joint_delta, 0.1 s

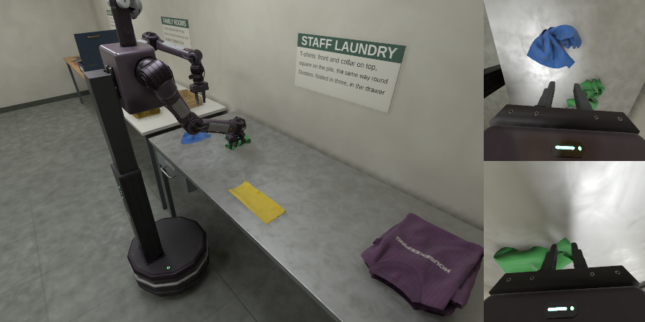R joints 24 -7 4 49 -40 -66 -51, 537 -45 828, 2 39 -92, -100 3 0, 27. L joints 100 45 -114 99 -73 4 53, 487 228 1065, 0 0 -100, 100 -2 0, 37. Torso joints 901. Base. Camera -302 -1340 1693, 48 69 -54, 81 -59 -4

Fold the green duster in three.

R509497521475489514491497 B500500500
